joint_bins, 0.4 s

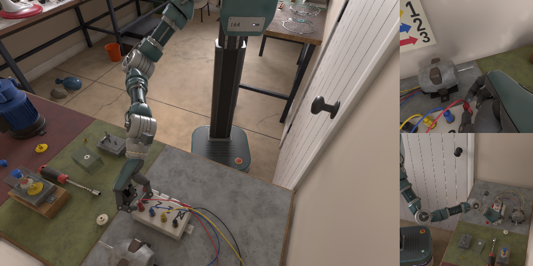R joints 31 41 -31 79 20 -44 97, 706 -313 56, 56 43 -71, 59 -81 -3, 7, tips 13 31 107, 18 60 109, 7 45 63, -10 43 56, -22 42 51. Torso joints 688. Base. Camera 970 -160 655, -67 1 -74, 0 100 2

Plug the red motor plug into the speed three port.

159 122 108 123 133 68 98 24 130 129 128 127 129 127 127 128 134 128 127 132 128 127 132 128 128 128 128
